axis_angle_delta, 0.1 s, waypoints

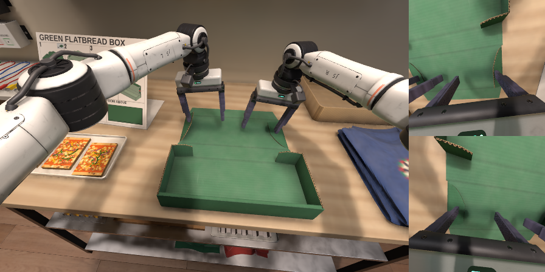R 642 -149 28, 8 14 -99, 0 99 14, 108. L 640 46 58, 8 -12 -99, 1 99 -12, 107. Base. Head 5 45. Camera 147 6 457, 71 6 -71, 9 -100 0

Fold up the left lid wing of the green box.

right position: 0.0 0.4 -1.1; rotation: 0.97 0.25 0.04 1.9; gripper: 10.8
left position: 0.2 -0.3 -2.8; rotation: -0.84 0.40 0.37 0.8; gripper: 10.8
base: 0.0 0.0 0.1
head: 0.5 0.0
